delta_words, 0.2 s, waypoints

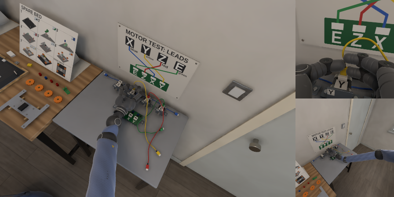R 34 756 566, 35 7 93, 94 -4 -35, 0, tips 0 -11 158, 15 6 160, -15 14 160. Base. Camera 838, 12 83 54, 99 -15 0

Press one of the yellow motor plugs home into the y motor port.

R down 8 tipaway 0 open 1t500503499i500498499m500496498 B500500500
